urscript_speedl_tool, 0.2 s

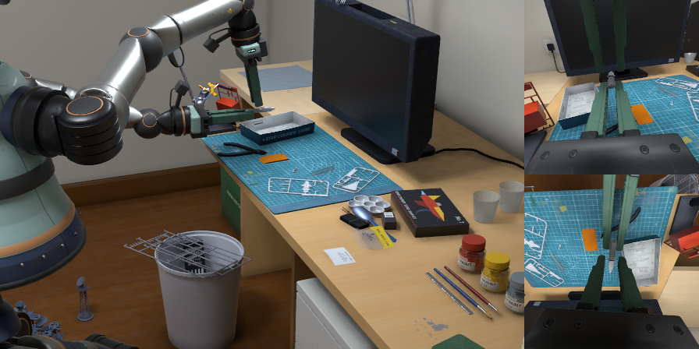R -10 648 1882, 17 98 5, -28 0 96, 21. L -30 683 1877, 96 0 27, 27 0 -96, 11. Camera 780, 0 41 91, 100 0 0

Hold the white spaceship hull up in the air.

speedl(in_tool([-0.014, -0.099, -0.053, 0.02, 0.08, 0.06]), a=5) # right
rq_move(190) # right
speedl(in_tool([0.000, 0.000, 0.000, 0.00, 0.00, 0.00]), a=5) # left
rq_move(254) # left
